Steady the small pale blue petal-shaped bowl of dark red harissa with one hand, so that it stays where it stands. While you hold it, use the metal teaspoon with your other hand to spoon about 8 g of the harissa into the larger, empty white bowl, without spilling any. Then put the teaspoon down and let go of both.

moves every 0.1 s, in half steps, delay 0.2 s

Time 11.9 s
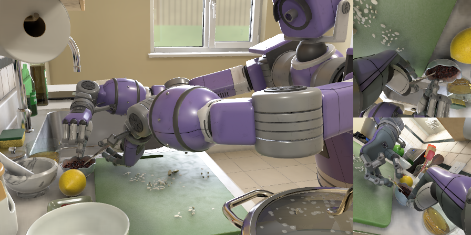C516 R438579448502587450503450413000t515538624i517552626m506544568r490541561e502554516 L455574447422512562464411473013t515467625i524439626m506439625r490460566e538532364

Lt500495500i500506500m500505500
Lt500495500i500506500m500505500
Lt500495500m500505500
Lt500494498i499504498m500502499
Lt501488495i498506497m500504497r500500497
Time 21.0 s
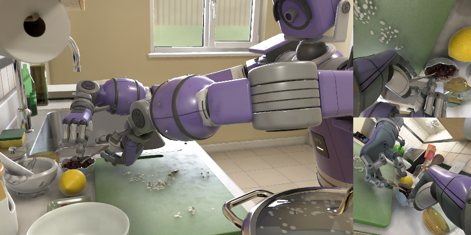C516 R438579448502587450503450413000t516538625i517552626m506544568r490541561e502554516 L454574447419511557468409473025t515473625i523434626m506433625r490460566e537524366

hold
hold
hold
Rt500505498
hold
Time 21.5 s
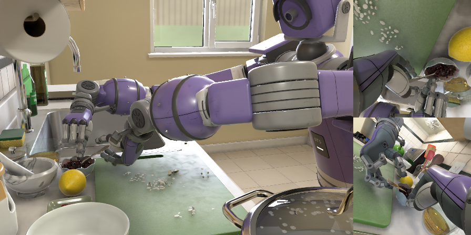C516 R438579448502587450503450413000t516538625i517552626m506544568r490541561e502554516 L454574447419511557468409473025t515473625i523434626m506433625r490460566e537524366

hold
hold
hold
hold
hold
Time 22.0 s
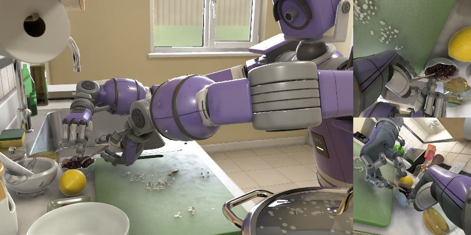C516 R438579448502587450503450413000t515538624i517552626m506544568r490541561e502554516 L454574447419511557468409473025t515473625i523434626m506433625r490460566e537524366

hold
hold
hold
hold
hold
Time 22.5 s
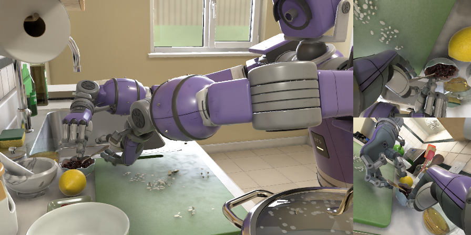C516 R438579448502587450503450413000t515538624i517552626m506544568r490541561e502554516 L454574447419511557468409473025t515473625i523434626m506433625r490460566e537524366

hold
hold
hold
hold
hold
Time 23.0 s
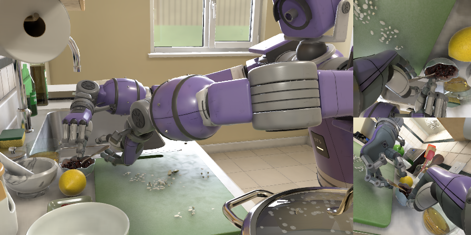C516 R438579448502587450503450413000t515538624i517552626m506544568r490541561e502554516 L454574447419511557468409473025t515473625i523434626m506433625r490460566e537524366

hold
hold
hold
hold
hold
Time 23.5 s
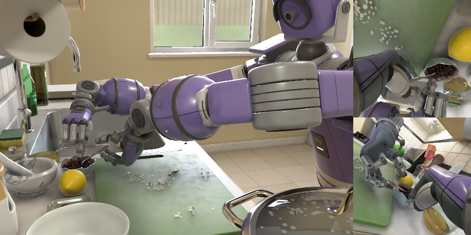C516 R438579448502587450503450413000t515538624i517552626m506544568r490541561e502554516 L454574447419511557468409473025t515473625i523434626m506433625r490460566e537524366

hold
hold
hold
hold
hold
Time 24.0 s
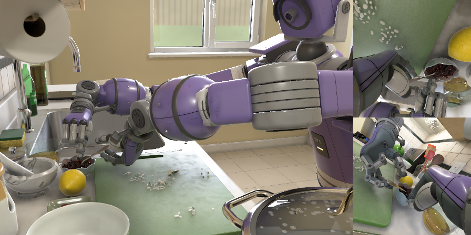C516 R438579448502587450503450413000t515538624i517552626m506544568r490541561e502554516 L454574447419511557468409473025t515473625i523434626m506433625r490460566e537524366

hold
hold
hold
hold
hold
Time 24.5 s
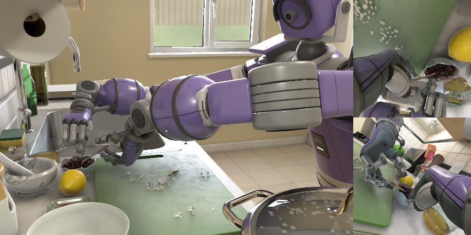C516 R438579448502587450503450413000t515538624i517552626m506544568r490541561e502554516 L454574447419511557468409473025t515473625i523434626m506433625r490460566e537524366

hold
hold
hold
hold
hold
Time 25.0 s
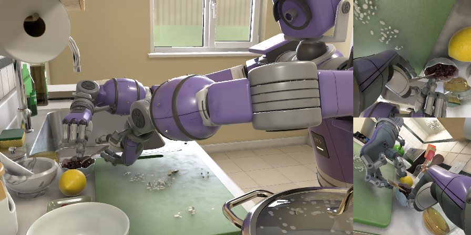C516 R438579448502587450503450413000t515538624i517552626m506544568r490541561e502554516 L454574447419511557468409473025t515473625i523434626m506433625r490460566e537524366

hold
hold
hold
hold
hold
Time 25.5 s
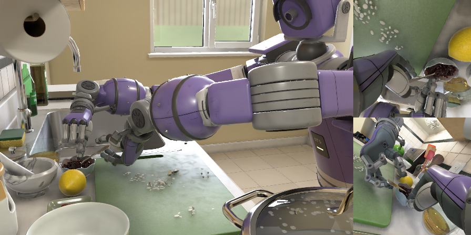C516 R438579448502587450503450413000t515538624i517552626m506544568r490541561e502554516 L454574447419511557468409473025t515473625i523434626m506433625r490460566e537524366

hold
hold
hold
hold
hold
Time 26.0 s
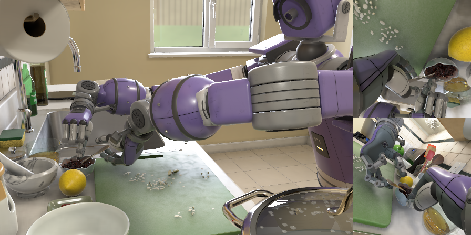C516 R438579448502587450503450413000t515538624i517552626m506544568r490541561e502554516 L454574447419511557468409473025t515473625i523434626m506433625r490460566e537524366

hold
hold
hold
hold
hold
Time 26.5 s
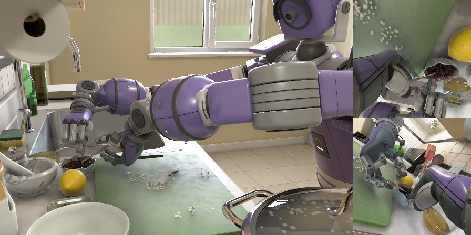C516 R438579448502587450503450413000t515538624i517552626m506544568r490541561e502554516 L454574447419511557468409473025t515473625i523434626m506433625r490460566e537524366

hold
hold
hold
hold
hold
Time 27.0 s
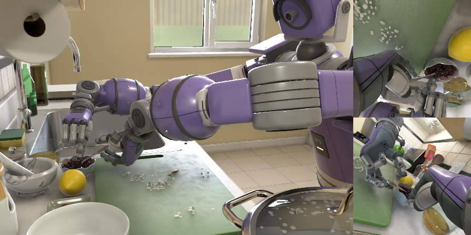C516 R438579448502587450503450413000t515538624i517552626m506544568r490541561e502554516 L454574447419511557468409473025t515473625i523434626m506433625r490460566e537524366

hold
hold
hold
hold
hold
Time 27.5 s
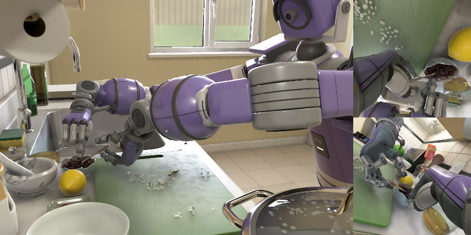C516 R438579448502587450503450413000t515538624i517552626m506544568r490541561e502554516 L454574447419511557468409473025t515473625i523434626m506433625r490460566e537524366

hold
hold
hold
hold
hold
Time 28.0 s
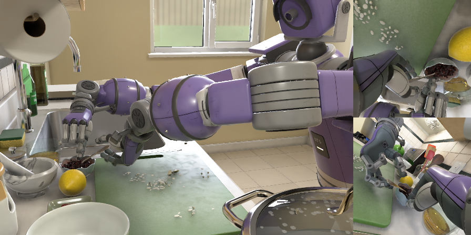C516 R438579448502587450503450413000t515538624i517552626m506544568r490541561e502554516 L454574447419511557468409473025t515473625i523434626m506433625r490460566e537524366

hold
hold
hold
hold
hold
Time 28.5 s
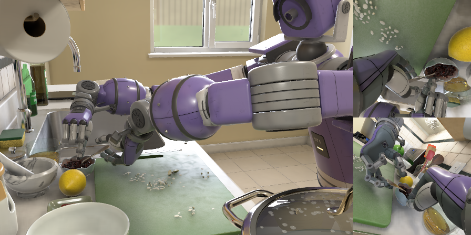C516 R438579448502587450503450413000t515538624i517552626m506544568r490541561e502554516 L454574447419511557468409473025t515473625i523434626m506433625r490460566e537524366

hold
hold
hold
hold
hold
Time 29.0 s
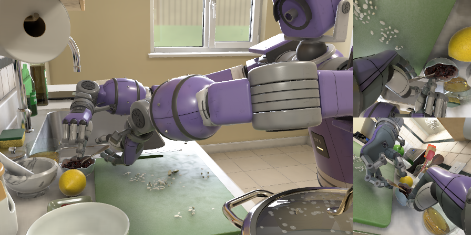C516 R438579448502587450503450413000t515538624i517552626m506544568r490541561e502554516 L454574447419511557468409473025t515473625i523434626m506433625r490460566e537524366

hold
hold
hold
hold
hold
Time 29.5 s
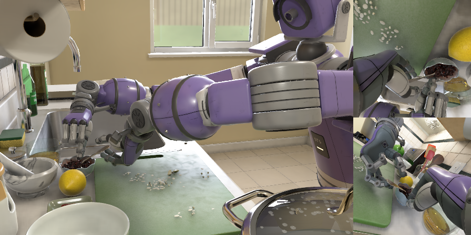C516 R438579448502587450503450413000t515538624i517552626m506544568r490541561e502554516 L454574447419511557468409473025t515473625i523434626m506433625r490460566e537524366

hold
hold
hold
hold
hold
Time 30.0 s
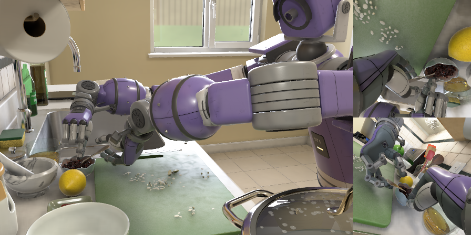C516 R438579448502587450503450413000t515538624i517552626m506544568r490541561e502554516 L454574447419511557468409473025t515473625i523434626m506433625r490460566e537524366

hold
hold
hold
hold
hold
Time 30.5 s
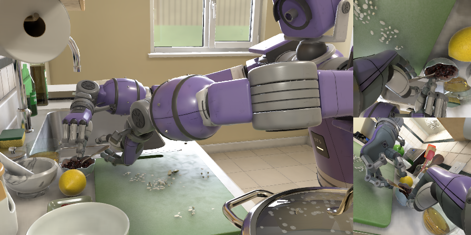C516 R438579448502587450503450413000t515538624i517552626m506544568r490541561e502554516 L454574447419511557468409473025t515473625i523434626m506433625r490460566e537524366

hold
hold
hold
hold
hold
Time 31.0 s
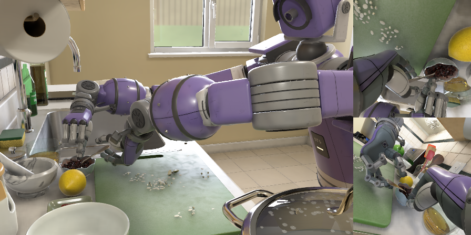C516 R438579448502587450503450413000t515538624i517552626m506544568r490541561e502554516 L454574447419511557468409473025t515473625i523434626m506433625r490460566e537524366

L499506504496498504500e496476510
L499514507490494510500e489454526
L501512507487492513500e492454526
R500500500 L501504507490494513500m500501500e493468521
L501506504493496507500
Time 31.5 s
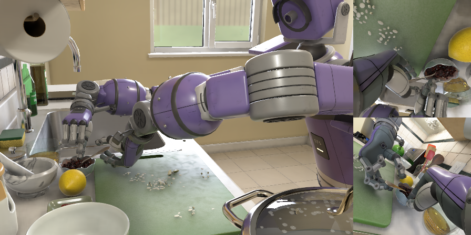C516 R438579448502587450503450413000t515538624i517552626m506544568r490541561e501555516 L454575448417511555472407476025t515473625i523434626m506433625r490460566e536519369

L499502504496496504500
R500500500 L499502501
Lm501499500
hold
hold
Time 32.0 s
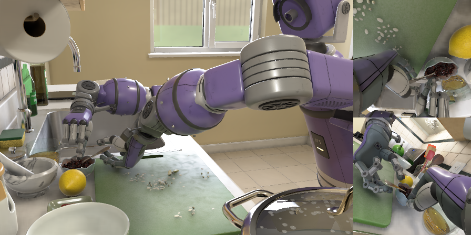C516 R438579448502587450503450413000t515538624i517552626m506544568r490541561e502555516 L454576449415508552479404480024t515473625i523434626m506435625r490460566e535517372

hold
Lm500498501
hold
hold
Lm500498500
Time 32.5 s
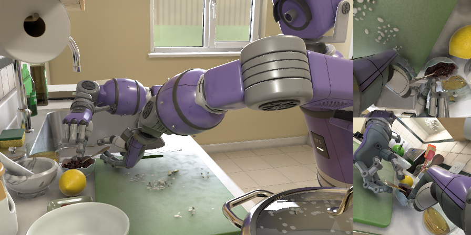C516 R438579448502587450503450413000t515538624i517552626m506544568r490541561e502555516 L454576449415508551479404480024t515473625i523434626m506435625r490460566e535517372

hold
hold
hold
Lm501497500
hold
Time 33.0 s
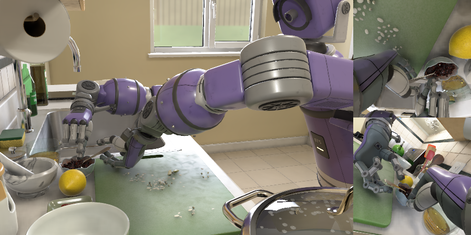C516 R438579448502587450503450413000t515538624i517552626m506544568r490541561e502555516 L454576449415508551479404480024t515473625i523434626m506434625r490460566e535517371

hold
hold
Lm500497500
Lt500496500i501505500m500502501
Lt500494500i501507500m500504501
